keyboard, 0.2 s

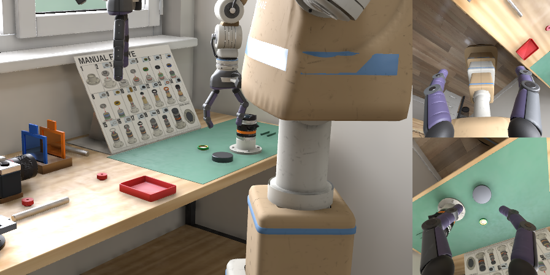R 64 435 1759, 0 100 0, -92 0 -40, 69, tips 0 -43 146, 0 43 147. L -150 194 1186, 0 100 0, -5 0 100, 126, tips 0 75 146, 0 -74 147. Base. Camera 546, 1 26 96, 100 -3 0

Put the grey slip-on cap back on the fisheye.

R> f35 s1 q11
